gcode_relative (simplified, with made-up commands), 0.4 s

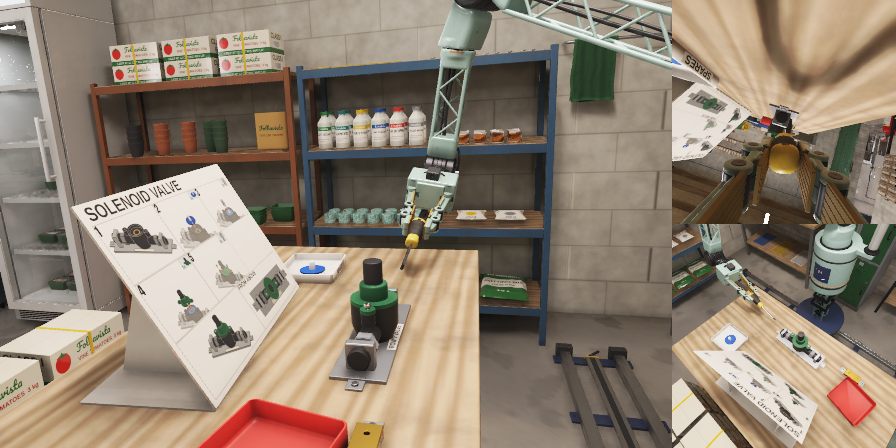R 641 -105 96, 7 97 -23, -98 4 -17, 31. Camera 520 949 362, 27 -93 -23, -96 -27 -6

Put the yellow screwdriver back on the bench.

G91 G1 X-1.1 Y-14.8 Z-52.0 A8.9 B8.5 C-2.1 S22.4
